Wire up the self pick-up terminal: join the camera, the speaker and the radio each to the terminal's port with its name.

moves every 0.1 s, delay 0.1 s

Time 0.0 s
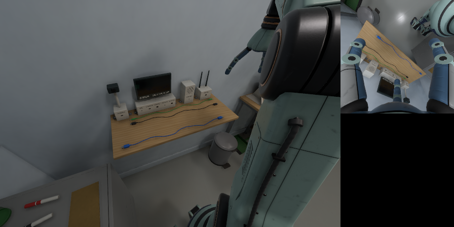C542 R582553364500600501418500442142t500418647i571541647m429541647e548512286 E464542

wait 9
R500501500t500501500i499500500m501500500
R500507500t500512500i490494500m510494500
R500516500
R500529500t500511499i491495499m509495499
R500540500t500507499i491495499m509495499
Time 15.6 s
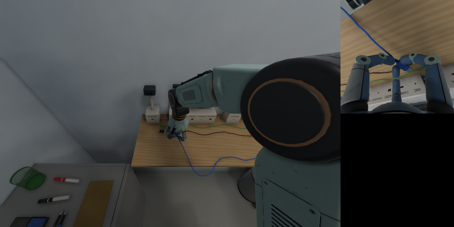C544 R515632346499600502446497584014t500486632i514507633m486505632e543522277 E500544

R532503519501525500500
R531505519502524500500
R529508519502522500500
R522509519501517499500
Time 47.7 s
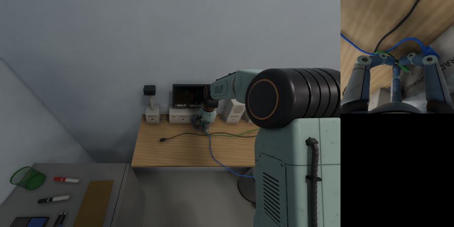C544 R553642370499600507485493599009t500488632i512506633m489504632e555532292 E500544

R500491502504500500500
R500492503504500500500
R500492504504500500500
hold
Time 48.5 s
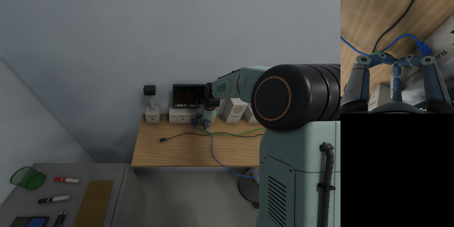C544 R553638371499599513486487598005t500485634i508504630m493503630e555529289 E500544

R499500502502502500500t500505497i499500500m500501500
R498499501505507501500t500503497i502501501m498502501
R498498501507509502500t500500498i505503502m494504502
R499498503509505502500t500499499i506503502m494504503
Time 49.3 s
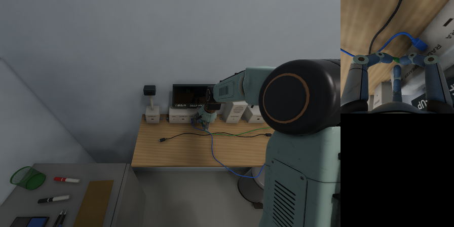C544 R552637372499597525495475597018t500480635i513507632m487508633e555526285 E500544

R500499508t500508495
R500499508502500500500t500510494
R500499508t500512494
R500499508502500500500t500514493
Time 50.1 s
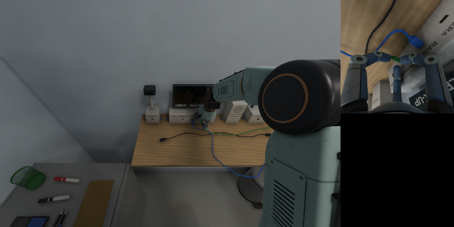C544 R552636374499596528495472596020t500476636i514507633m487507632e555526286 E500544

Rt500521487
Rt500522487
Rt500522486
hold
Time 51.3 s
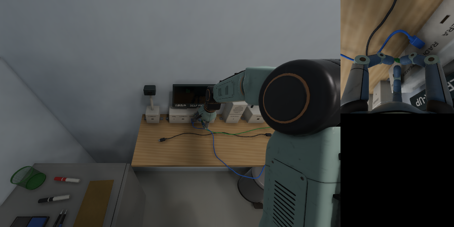C544 R552636374499596529495471596015t500484633i514507633m487508632e555526286 E500544

hold
hold
Rt500519487
hold
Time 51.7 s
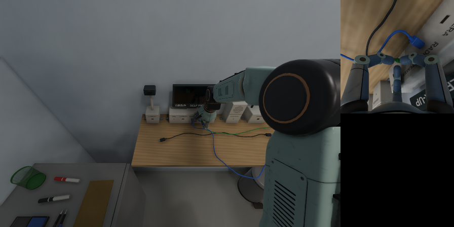C544 R552636374499596529495471596015t500484633i514507633m487508632e555526286 E500544

hold
hold
hold
hold
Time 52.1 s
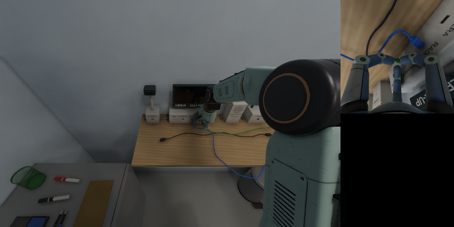C544 R552636374499596529495471596015t500484633i514507633m487508632e555526286 E500544

hold
hold
hold
hold
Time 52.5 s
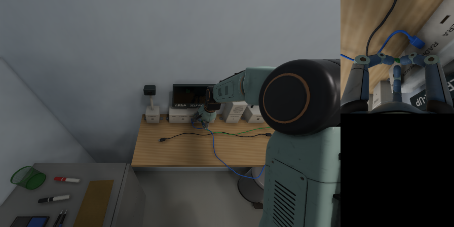C544 R552636374499596529495471596015t500484633i514507633m487508632e555526286 E500544

hold
hold
hold
Rt500519486
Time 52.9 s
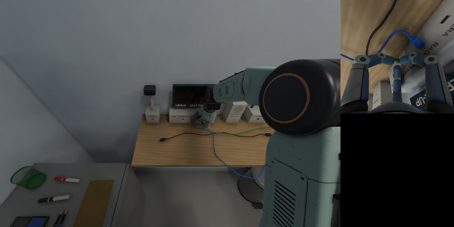C544 R552636374499596529495471596015t500484633i514507633m487508632e555526286 E500544

hold
hold
hold
hold
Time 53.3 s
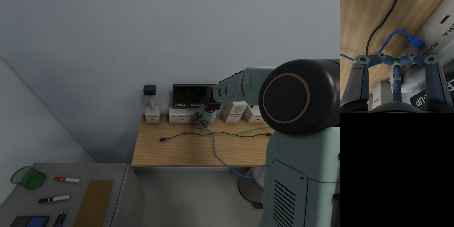C544 R552636374499596529495471596015t500484633i514507633m487508632e555526286 E500544

hold
hold
R500499509t500514488i505503500m495503500
R500499507t500512488
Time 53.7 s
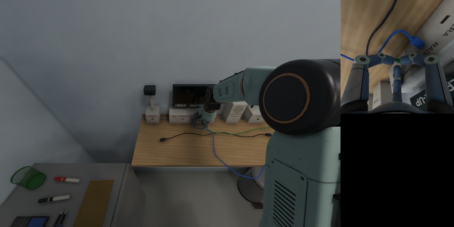C544 R552636374499596529495471596015t500484633i514507633m487508632e555526286 E500544

R500499503
R500499498t500509490i503502500m497502500
R501497491t500495501
R503492486500501500500t500485509
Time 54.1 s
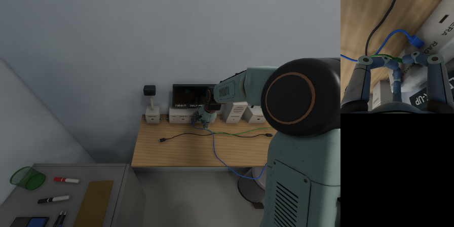C544 R552636373499595530495470595015t500494623i518510633m482509632e555525283 E500544

R512486485499506500500t500485509
R522482488498512500500t500490506
R535483490496519501500
R545486492495525501500
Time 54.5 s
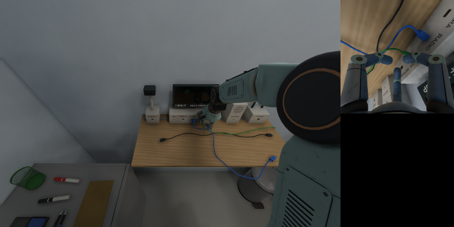C544 R558631367501596529504471596028t500479631i519511633m481511633e557521277 E500544

R551492493495528501500
R554496492495530501500
R555499492495530501500
R554500493495529502500
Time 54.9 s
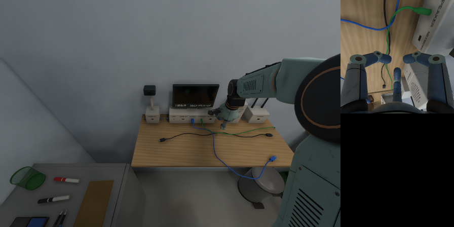C544 R579627363509598520543479588029t500478632i519511633m481511633e562521277 E500544

R554500492496529503500
R554500492496530503500
R555500492496530503500
R555500492497529503500
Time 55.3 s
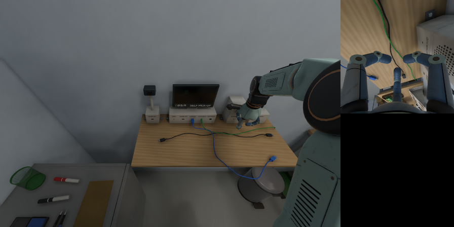C544 R604627359510599509578487561029t500478632i519511633m481511633e571525281 E500544

R555499492498530504500
R554498492498530504500
R552497492499528504500
R547497493500525504500
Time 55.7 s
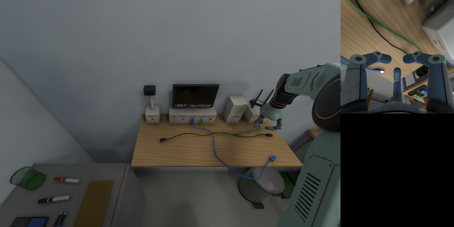C544 R627626355505600501598495520029t500478632i519511633m481511633e583531285 E500544

R535498495500518503500
R523498497500512501500
R510499498500506500500
hold
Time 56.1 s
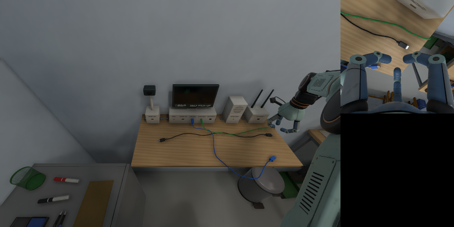C544 R642625353500600500600500493029t500478632i519511633m481511633e592537287 E500544

R500500500
hold
hold
hold
R499506502
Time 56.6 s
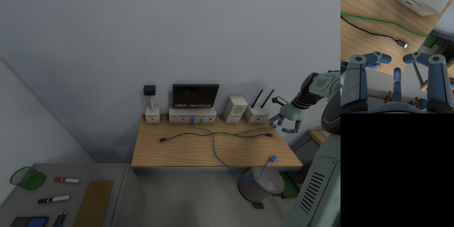C544 R644625352500600500599500489029t500478632i519511633m481511633e593537287 E500544

R499514503500499500500
R498523506500497500500
R498529507500497500500
R498531507500497500500
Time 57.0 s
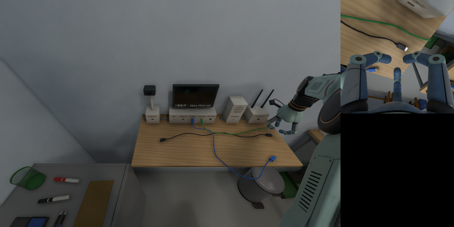C544 R644629353500600500600500491029t500478632i519511633m481511633e594539289 E500544

R499528506500497500500
R499523503
R500518501
R500512500
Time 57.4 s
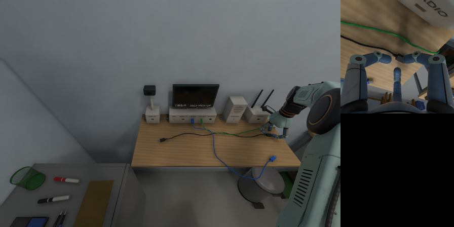C544 R643642356500600500600500495029t500478632i519511633m481511633e595545293 E500544

R500508500
hold
hold
Rt500505500i496498500m504497500
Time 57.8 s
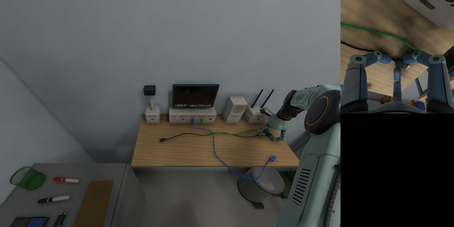C544 R643647356500600500600500495029t500478632i519511633m481511633e596546293 E500544

hold
Rt500505500i496498500m504497500
Rt500504500i496498500m504498500
Rt500503500i496498500m504498500
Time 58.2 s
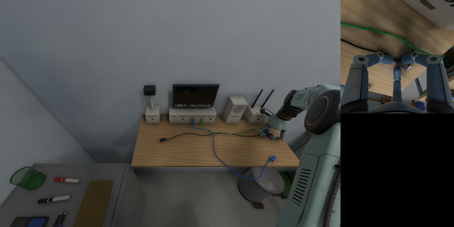C544 R643647356500600500600500495021t500482632i517509633m484509633e596546293 E500544

Rt500503500i499500500m501500500
Rt500501499i496498498m504498498
Rt500503498i493496496m507496496
Rt500503498i491495495m509496495
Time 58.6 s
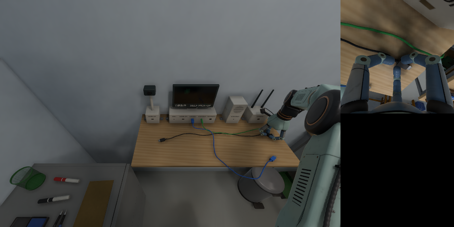C544 R643647356500600500600500495017t500485633i515509633m485508633e596546293 E500544

Rt500503498
hold
Rt500504498
hold
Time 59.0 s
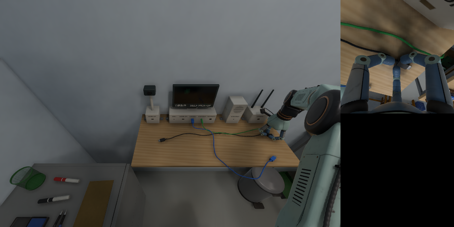C544 R643647356500600500600500495016t500485632i515507633m485507633e596546293 E500544

hold
R500497500m509497495
R500493500
R497487500500499500500
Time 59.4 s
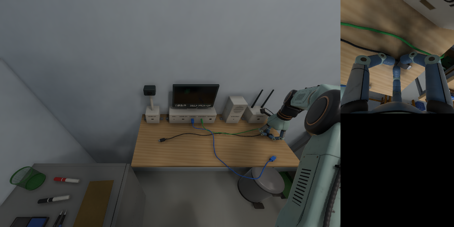C544 R643646356500600500600500495016t500486632i515507633m485507633e596546293 E500544

R493482500500497500500
R485479501500494500500
R477478501500491500500
R468481500500488500500
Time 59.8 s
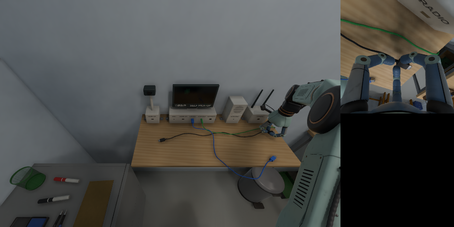C544 R640639356500600500600500500016t500486632i515507633m485507633e593542291 E500544

R461486500500485500500
R458492501500484499500
R457496501500483499500
R455499501499482500500
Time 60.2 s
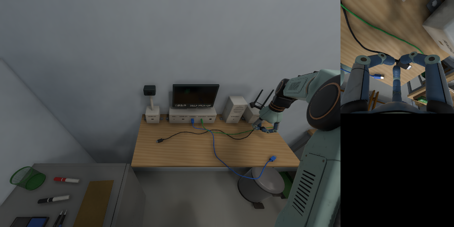C544 R624633357502600501598498521016t500486632i515507634m485507633e583533288 E500544

R455500501499483500500
R455500501500483500500
R455499501500483501500
R455500500500483501500
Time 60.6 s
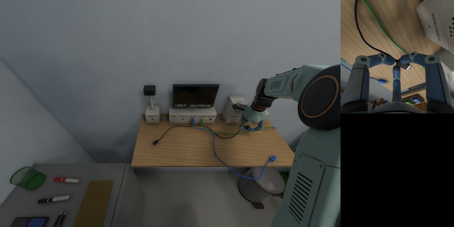C544 R606633357502600500590498543016t500486632i515507634m485507633e574529285 E500544

R456500501500482500500
R456500501500482500500
R455500501501483500500
R455500501501483500500
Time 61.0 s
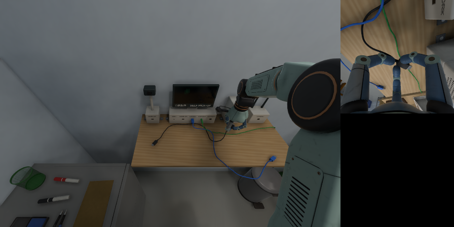C544 R584632358503600501573497568016t500486632i515507634m485507633e566526283 E500544

R456500501500483501500
R456500501500482501500
R455500501500482500500
R456500501500483500500
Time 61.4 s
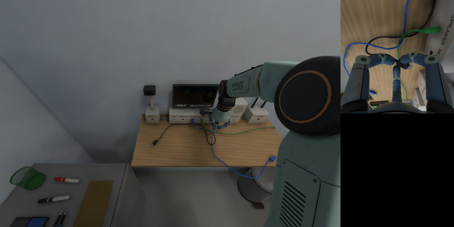C544 R564632358502600503552496585015t500486632i516507634m486507633e559524282 E500544

R455501501501483501500
R456501501501483501500
R456502501500483500500
R458504502500484500500
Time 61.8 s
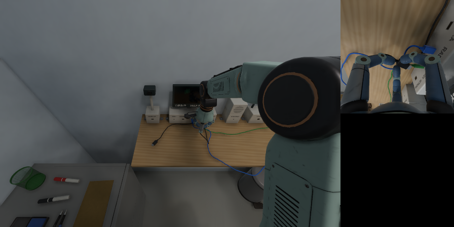C544 R547633359502600504531496595015t500486632i516507634m486507633e552524282 E500544

R460506503501485501500
R469508506501488501500
R478509509500491501500
R488509512500495501500
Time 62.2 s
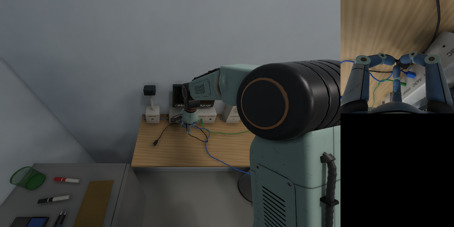C544 R527635361501600505506495600015t500486632i516507634m486507633e546527285 E500544

R496507513
R500505511
R500503507
R500501503
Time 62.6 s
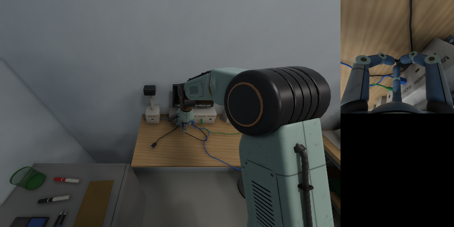C544 R524638366500600505502495600015t500486632i516507634m486507633e544531290 E500544

hold
hold
hold
hold
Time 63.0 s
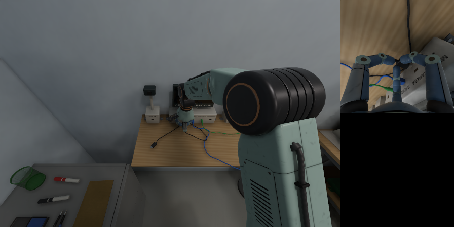C544 R524639366500600505502495600015t500486632i516507634m486507633e544532290 E500544

hold
R500500502
R500499505
R500499507
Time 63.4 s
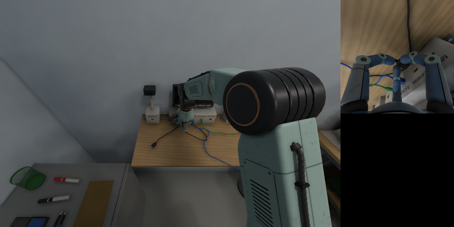C544 R524639367500600505502495600015t500486632i516507634m486507633e544532291 E500544

R500500508
R500500506
R500500504
R501501503
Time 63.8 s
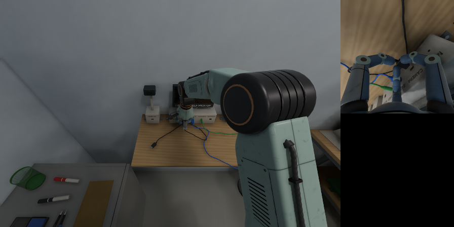C544 R524638370500600505502495600015t500486632i516507634m486507633e544534292 E500544

R501502504501500500500
R501500503502500500500
R500499503504500500500
R500497503506500500500
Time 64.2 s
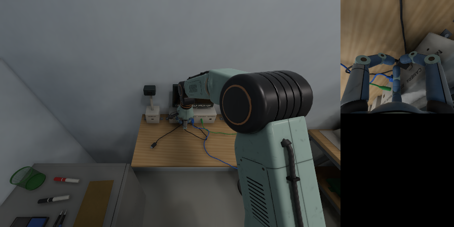C544 R525639371500600506502494600015t500485632i516506633m486506633e544534293 E500544

R500496503507500500500
R500496504507500500500
R500497504507500500500
R500498504
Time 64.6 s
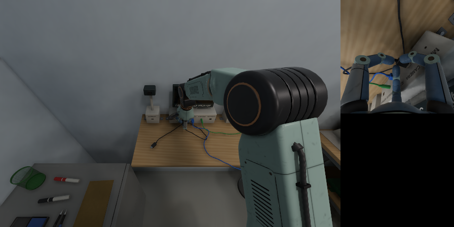C544 R525638372500599515502485599016t500484633i516505634m486505633e544531290 E500544

hold
hold
R500500504502500500500t500506497i489498494m509498495
R500500504503500500500m510497494
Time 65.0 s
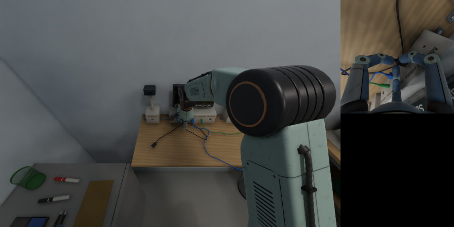C544 R525637372500598518501482598016t500484633i516505634m486505633e544530289 E500544

R500499505503500500500t500507496
R500499506503500500500
R500499507
R500498508502500500500
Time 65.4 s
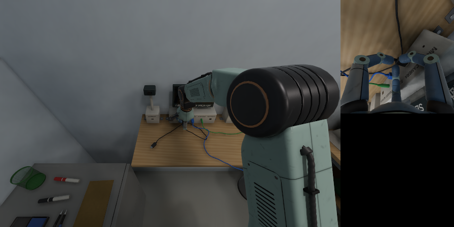C544 R525638373500598522501478598016t500483633i515504634m486504633e544530288 E500544

hold
R500499507
R500499508
hold
